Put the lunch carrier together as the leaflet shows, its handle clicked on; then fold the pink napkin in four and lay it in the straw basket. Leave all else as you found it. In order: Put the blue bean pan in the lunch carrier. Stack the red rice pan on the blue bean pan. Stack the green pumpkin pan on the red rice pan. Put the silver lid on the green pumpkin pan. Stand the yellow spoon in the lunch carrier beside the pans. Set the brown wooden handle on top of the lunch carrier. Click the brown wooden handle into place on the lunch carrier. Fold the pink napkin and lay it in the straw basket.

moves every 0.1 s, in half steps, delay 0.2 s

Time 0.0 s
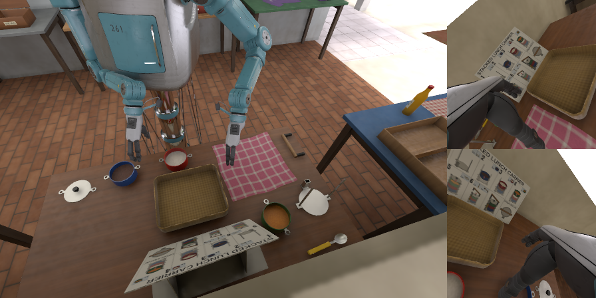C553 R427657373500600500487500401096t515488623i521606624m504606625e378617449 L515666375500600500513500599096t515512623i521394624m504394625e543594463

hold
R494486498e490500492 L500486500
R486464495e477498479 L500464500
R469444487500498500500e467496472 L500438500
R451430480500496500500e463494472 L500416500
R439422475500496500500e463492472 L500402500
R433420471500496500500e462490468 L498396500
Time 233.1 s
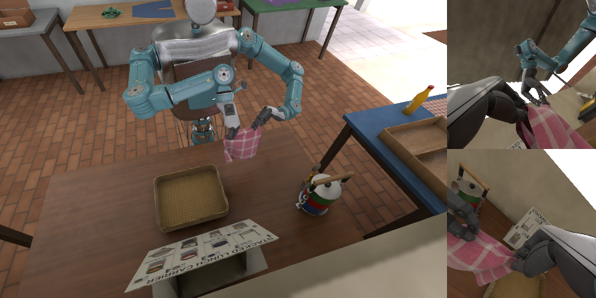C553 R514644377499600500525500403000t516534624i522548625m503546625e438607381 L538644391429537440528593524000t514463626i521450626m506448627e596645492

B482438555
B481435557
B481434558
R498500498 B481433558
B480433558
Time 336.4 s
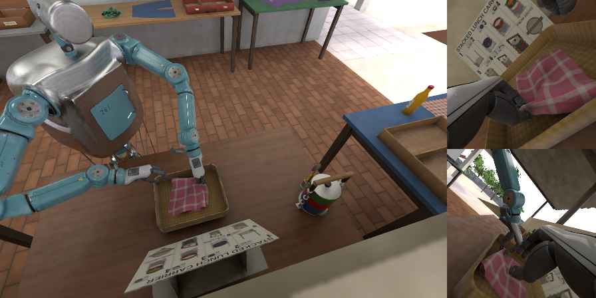C553 R440687355551585511583447518029t515525624i521569626m504569625e342636300 L480710365508600497463505593001t515463624i521447625m503446625e456628451

Li500500499
Lm500501500
hold
L500498500
Le500508506
L500496500m500501500
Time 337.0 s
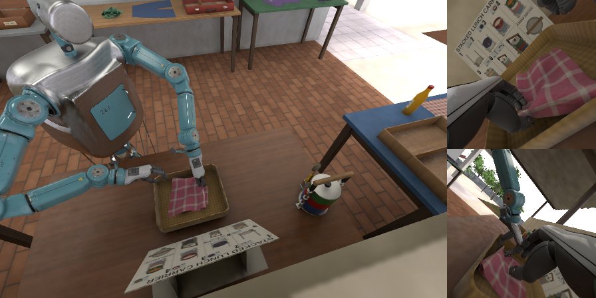C553 R440687355551585511583447518029t515525624i521569626m504569625e342636300 L480710365508600497463505593025t515473624i521434625m504433625e456628451

L500494502t500494499i500504499m500503499e502506508
L500488502t500499500i500500501m500499500e504498508
L500482500t500497500i500501500m500501500e506490506
L500472498t500502501i500498501m500499501
L500466500i500499500m500499500
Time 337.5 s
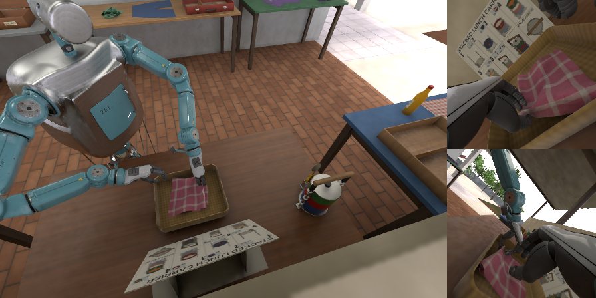C553 R440687355551585511583447518029t515525624i521569626m504569625e342636300 L480708365508600497463505593020t515470624i521436625m504435625e456629453

L500460500m500499500
L500460500
L500464500
L500472500
L500480500
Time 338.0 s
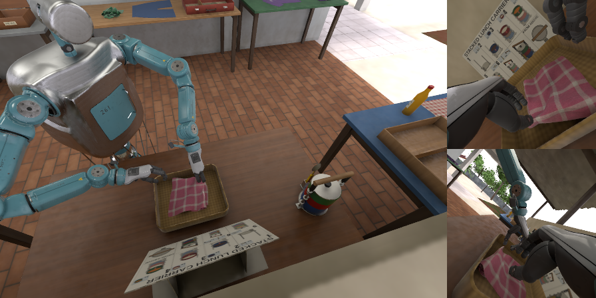C553 R440687355551585511583447518029t515525624i521569626m504569625e342636300 L480699365508600497463506593023t515472624i521434625m504434625e459623455

L500488500
L500494500
hold
hold
L502510496506500502500t500497500i500503500m500503500
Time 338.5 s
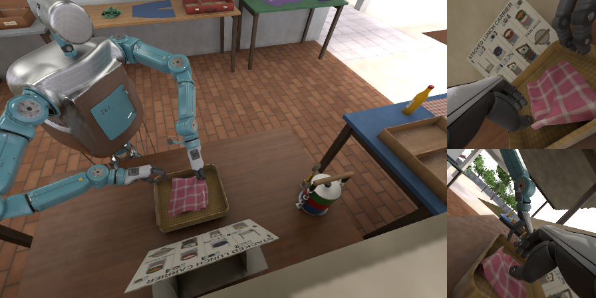C553 R440687355551585511583447518029t515525624i521569626m504569625e342636300 L480694365508600497463505593023t515472624i521434625m504434625e460620456

L504520490510500506500t500495500i500505500m500505500
L501524486512498507500t500495500i500505500m500505500
L501524486512498507500t500495500i500506500m500505500
L501526488512500507500t500496500i500506500m500505500
L502526490512500507500t500496500i500506500m500505500
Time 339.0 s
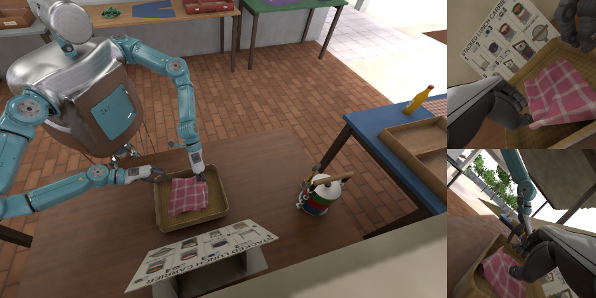C553 R440687355551585511583447518029t515525624i521569626m504569625e342636300 L481697363505600504463499593015t515468624i521438626m504438625e457622451

L500524494510500506500t500495500i500506500m500505500
L498524498510500506500t499495500i500506500m500505500e473528477
L498522504508500504500t499495500m500506500e481526485
L496520510508500504500m500502500e488520493
L497516512506500502500t501492498i499506498m500503499e496514500
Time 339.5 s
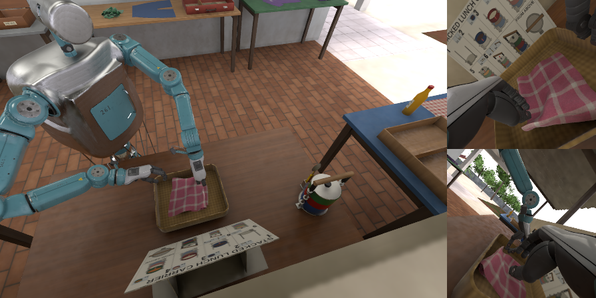C553 R440687355551585511583447518029t515525624i521569626m504569625e342636300 L480704362498599514463486592000t515461625i521447626m504446626e450629442

L497516512504500502500t502486495i499510496m500505498e500512506
L497514516504500502500t503476489i498519492m501508496e504510510
L497510516t504475488i498520491m501508496e507508516
L495506516502500500500e509508518
L495502514502500500500m500507496e509506518
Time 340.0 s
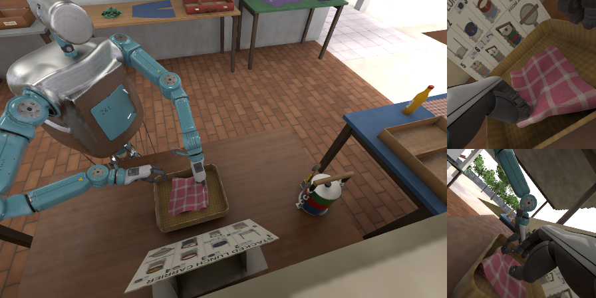C553 R440687355551585511583447518029t515525624i521569626m504569625e342636300 L479709365496598519463480591000t514456624i521450626m504451625e449634442

L498484510e513498517
L500464504e515492519
L502448500498500500500e517488517
L500446498e515484515
L502450500
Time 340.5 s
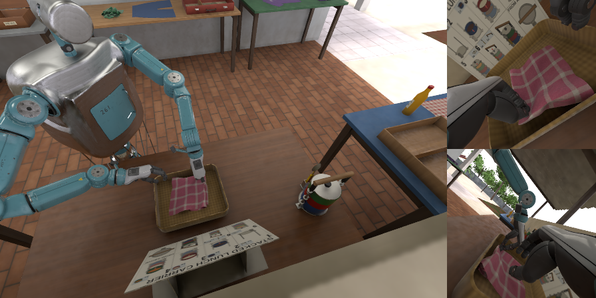C553 R440688355551585511583447518029t515525624i521569626m504569625e342636300 L479706368496598521463479591000t513456623i521451625m504451624e452634447

L502458500
L500476500500500500500t504485494i499510495m500504498
hold
L500498500
Lt503487494i500510495m501503498
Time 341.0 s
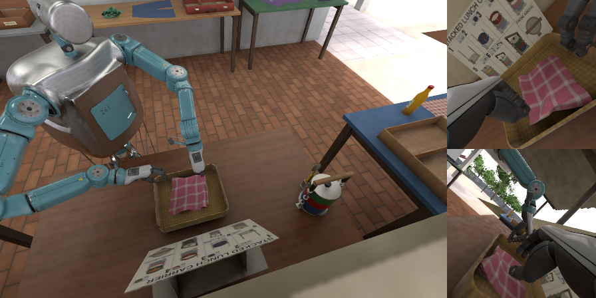C553 R440687355551585511583447518029t515525624i521569626m504569625e342636300 L479694368496598520463480591000t513456623i520450625m504451624e455630450

Lt502493497i501506498m500501500
Lt501500499i501501499m500499500
R500496498t500495500i500505500m500505500 L500494502498500498500t501503500i500499500m500497501
R500490496t500489500i500511500m500511500 L500482510496500498500t500513501i501489502m500487502
R500482494t500485500i500515500m500515500 L503470518496500496500t500524501i502478502m499482501
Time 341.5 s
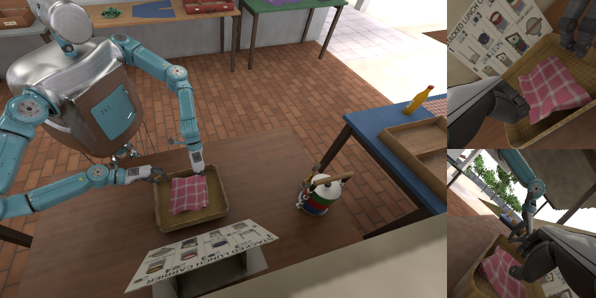C553 R440687355551585511583447518029t515525624i521569626m504569625e342636300 L479694368496598520464480591000t514456623i522449625m503450625e455629450

R498476492t500489500 L505460522494500496500t500525501i500476500m500481500
R498474490 L505456524492500496500t500516500m501484499
R497472488 L505454524492500496500
R499470488500502498500 L503454526494500496500t501502500
R499470488 L505452526494500496500i499500500e516472539
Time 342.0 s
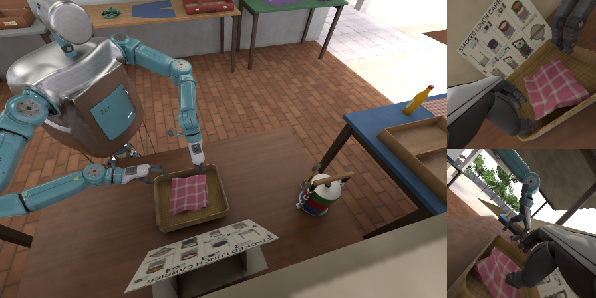C553 R440683353551585511583447518059t515510624i521584626m504584625e341633299 L480686372499599514463486592041t514482624i522424626m503428626e460626459

R497472488 L505452524494500496500
R497472488 L503454524492500496500t500499500i499501499
R497474488 L503456524492500496500t500499500
R500476490 L505456526494500496500
R500480492 L505460522496500496500
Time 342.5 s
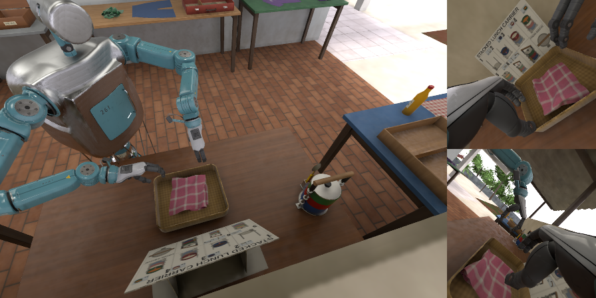C553 R439675350552585510583447517060t515509624i521584626m504585625e338627298 L481673379503600508463494593046t515484624i521423626m504423625e464620470

R500484494 L503468516496500496500
R500488496 L502480510
hold
hold
hold
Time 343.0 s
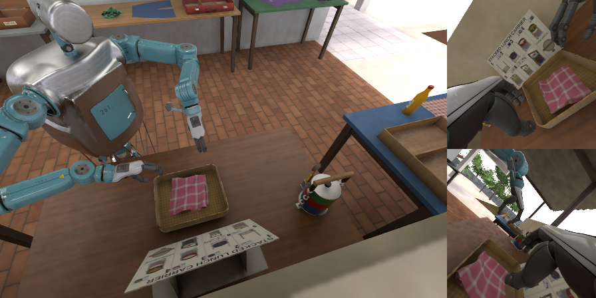C553 R439670348552585510583447517060t515509624i521584626m504585625e336623298 L482664383507600503462500593045t515483624i521423625m504423625e465617477

hold
hold
hold
hold
hold
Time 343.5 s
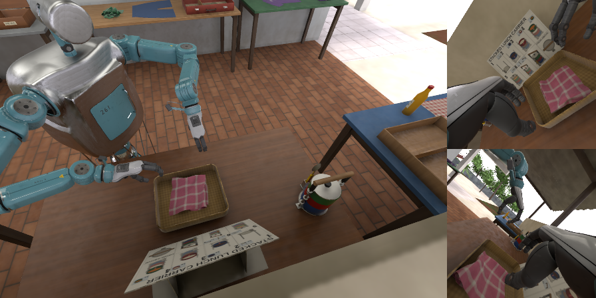C553 R439670348552585510583447517060t515509624i521584626m504585625e336623298 L482664383507600503463500593045t515483624i521423625m504423625e465617477

hold
hold
hold
hold
hold
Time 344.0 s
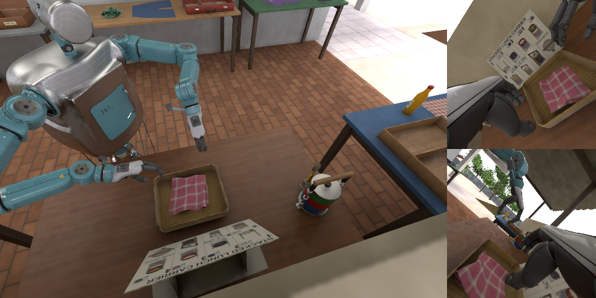C553 R439670348552585510583447517060t515509624i521584626m504585625e336623298 L482664383507600503463500593045t515483624i521423625m504423625e465617477

done
